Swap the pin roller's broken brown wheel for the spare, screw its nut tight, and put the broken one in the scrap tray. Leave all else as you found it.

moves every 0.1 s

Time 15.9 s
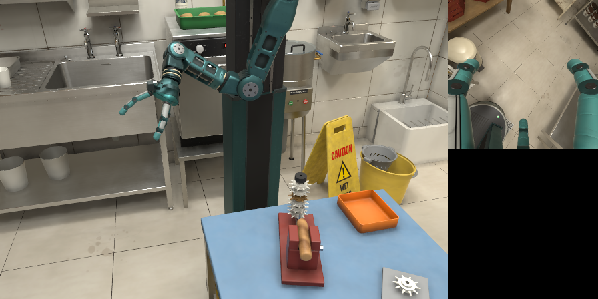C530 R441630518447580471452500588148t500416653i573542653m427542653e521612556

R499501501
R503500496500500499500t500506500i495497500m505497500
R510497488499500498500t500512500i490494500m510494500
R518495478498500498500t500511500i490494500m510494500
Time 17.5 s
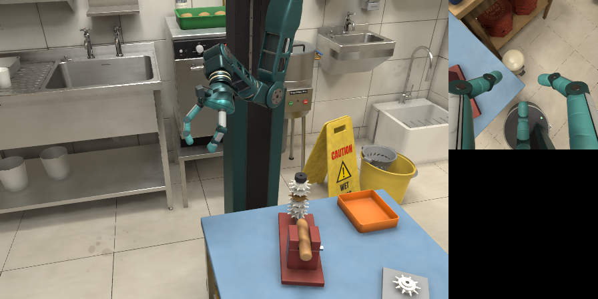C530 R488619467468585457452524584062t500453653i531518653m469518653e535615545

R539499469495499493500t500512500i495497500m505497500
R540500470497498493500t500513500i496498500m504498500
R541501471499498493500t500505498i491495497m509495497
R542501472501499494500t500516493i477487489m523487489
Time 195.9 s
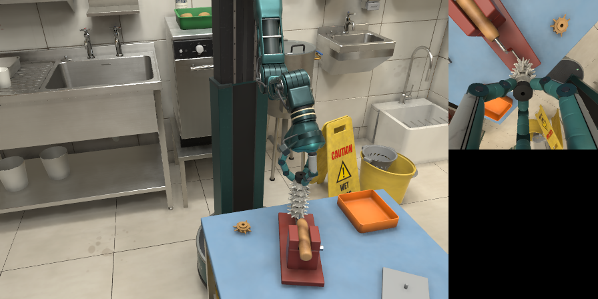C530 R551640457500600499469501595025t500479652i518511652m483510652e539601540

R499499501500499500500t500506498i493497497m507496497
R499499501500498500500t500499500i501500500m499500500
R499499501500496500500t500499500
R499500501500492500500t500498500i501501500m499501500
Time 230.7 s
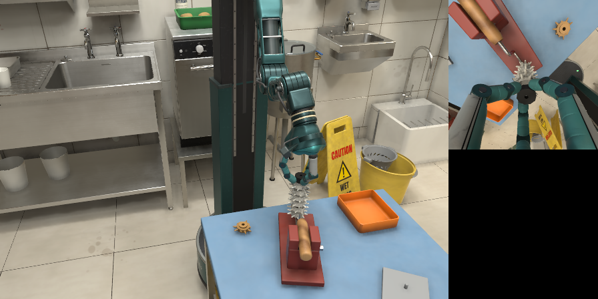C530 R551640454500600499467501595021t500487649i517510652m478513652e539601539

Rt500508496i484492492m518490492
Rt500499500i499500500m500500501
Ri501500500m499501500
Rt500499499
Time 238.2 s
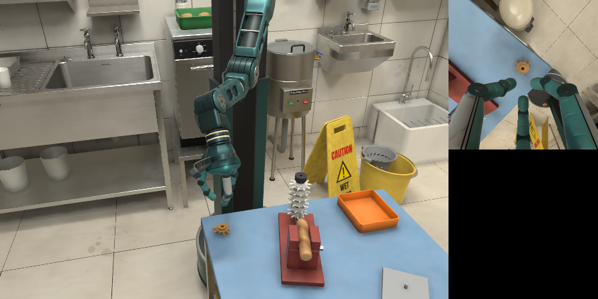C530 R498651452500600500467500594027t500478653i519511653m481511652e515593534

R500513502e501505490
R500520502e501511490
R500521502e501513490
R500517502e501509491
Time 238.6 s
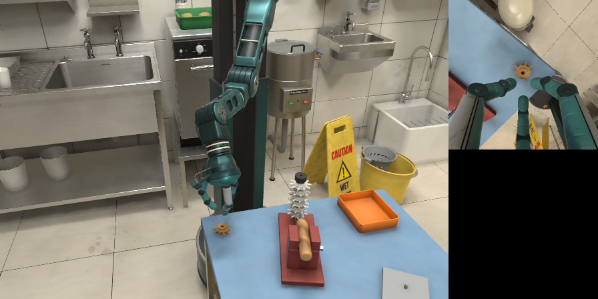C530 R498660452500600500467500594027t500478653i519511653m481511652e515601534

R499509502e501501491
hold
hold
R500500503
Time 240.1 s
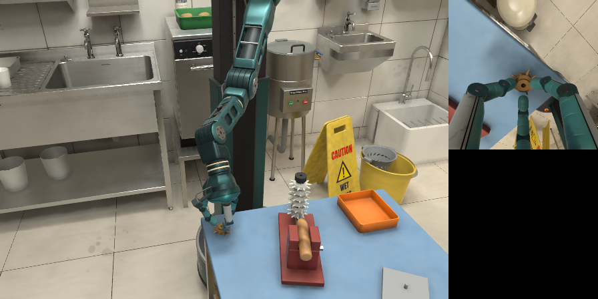C530 R498673452501600500466500594027t500478653i519511653m481511652e514602532

R500505504
hold
hold
hold
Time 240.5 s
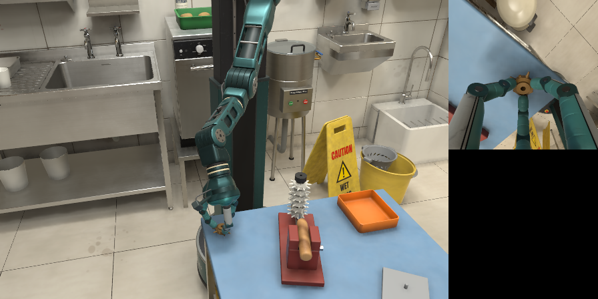C530 R498675452500600499466501594027t500478653i519511653m481511652e514601532

Rt500503500i497499500m502499500
Rt500505500i496497500m504498500
Rt500505500i495497500
Rt500505500i495497500m504497500
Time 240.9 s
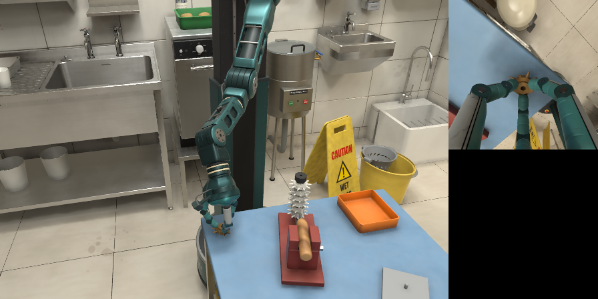C530 R498675452501600499466501594021t500482653i516509653m483510653e514601532

Rt500500499i495497500m501500500
Rt500503498i496498498m504498498
Rt500507497i492495495m508495495
Rt500509497i490494494m511493494
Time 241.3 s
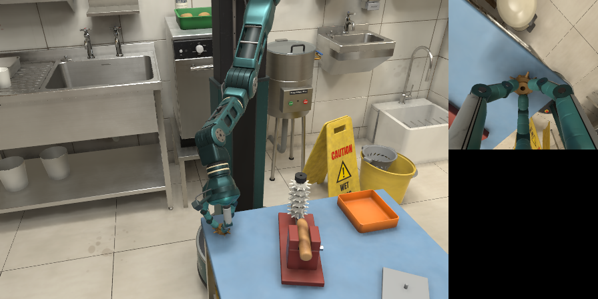C530 R498675452500600499466501594020t500483652i515509653m483510653e514601532

hold
hold
Rt500506497
hold
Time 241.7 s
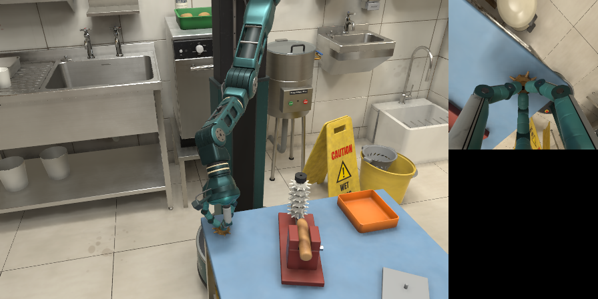C530 R498675452500600499466501594009t500488650i511506651m488507650e514601532

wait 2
Rt500499500i498499499m503498499
Rt500494502i504502501m497501501
Rt500490502i508505502m494504502
Rt500490502i509505502m493504502
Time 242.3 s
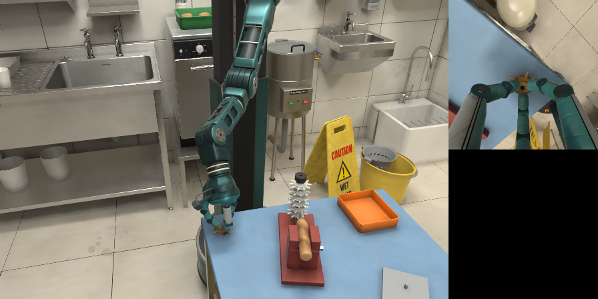C530 R498675452501600499466501594016t500484651i514508651m486508651e514601532

Rt500491502m493504502
Rt500497501
hold
Rt500501499
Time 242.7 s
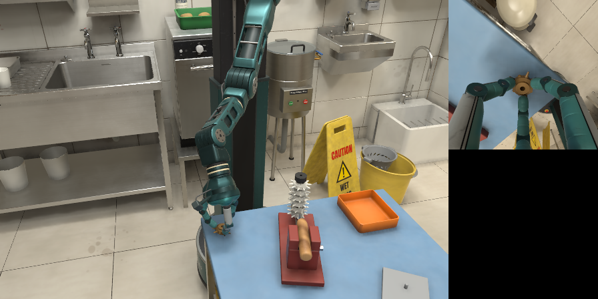C530 R498675452501600500466501594030t500476653i520511652m480512653e514601532

Rt500501499m499500500
Rt500501500m501500500
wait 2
R501500504
hold
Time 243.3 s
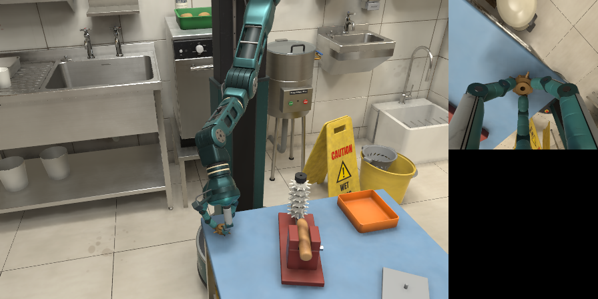C530 R498675452500600499466501594029t500478653i520511652m480511653e514601532

Ri499500500
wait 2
Rt500505500i496498500m505497500
hold
Rt500506500i496498500
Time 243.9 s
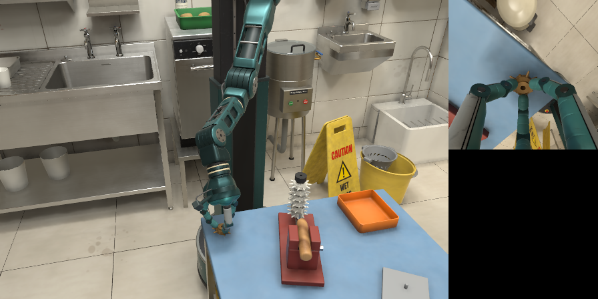C530 R499675452501600499466501594022t500481653i517510652m483510653e514601532

Rt500501500i496498500m505497500
Ri499500500m505497500
Rt500503499i498499499m502499499
Rt500506497i494497497m506496496
Rt500509496i490494495m510494494
Rt500510496i489493494m511494494
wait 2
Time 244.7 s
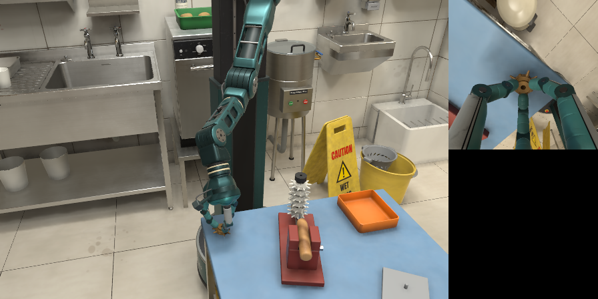C530 R499675452501600499466501594020t500482653i517510653m485509653e514601532

R500491503
R499480503
R499470501
R500467502
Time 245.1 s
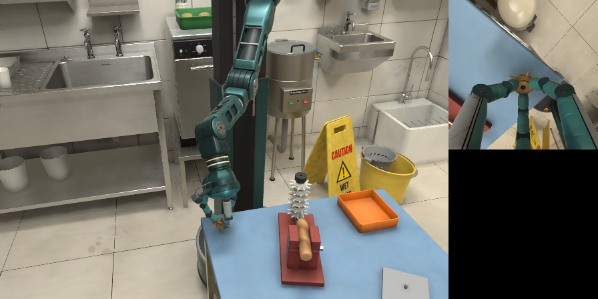C530 R498668452501600499466501594020t500482653i517510653m484509653e514603534

R503465504498500501500
R507465505496499502500
R514462507492497503500
R521459511487496504500
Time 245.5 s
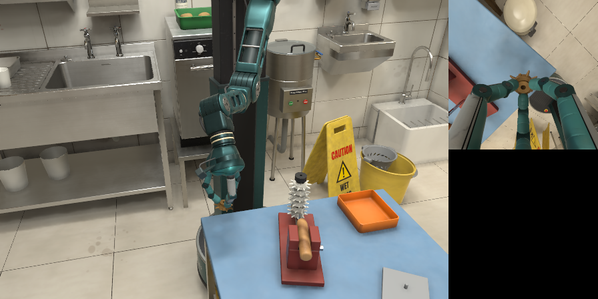C530 R502652453497600492464507593020t500482653i517510653m484509653e517608539

R526459514485495504500
R529460515485495504500
R532464516486495502500
R536470517487494500500
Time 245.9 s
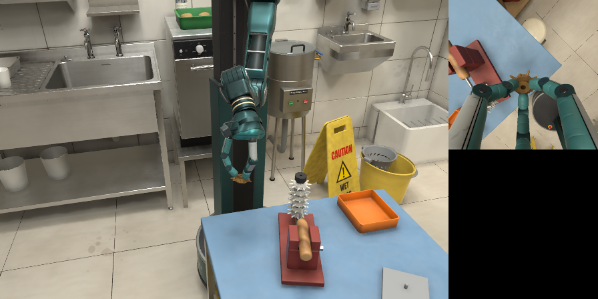C530 R513636458493596472457523588020t500482653i517510653m484509653e525617550

R540478518488494499500
R543484519490494498500
R545488519491493497500
R546490519491493496500
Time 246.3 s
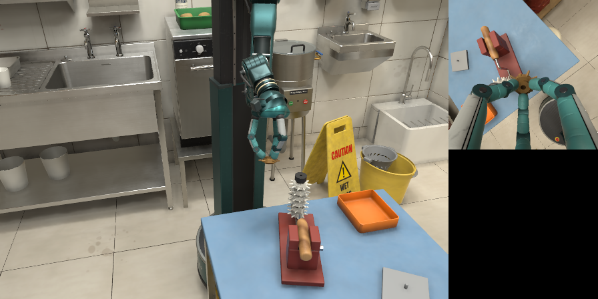C530 R534626465498589454449539577020t500482653i517510653m484509653e531622561

R547495516493492495500
R547500513495492495500
R548505508497491495500
R548510504499491495500
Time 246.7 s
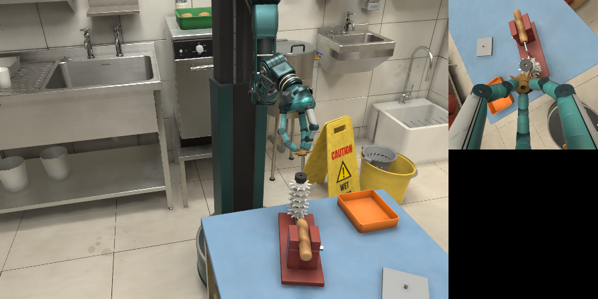C530 R553624470508584447444548568020t500482653i517510653m484509653e536624569

R547515501501491495500
R546518499502491496500
R544521498503492497500
R543525499503493498500
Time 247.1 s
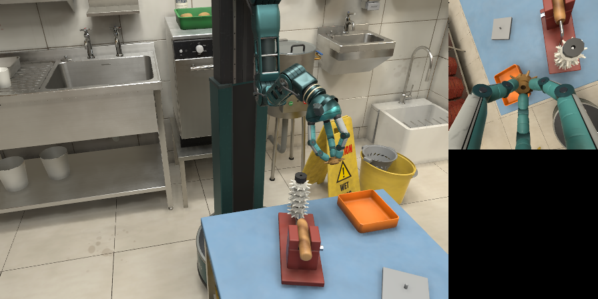C530 R574631470520585451439550561020t500482653i517510653m484509653e540624568

R541528499502493499500
R539530499502494500500
R536531498502496502500
R531530499501497502500
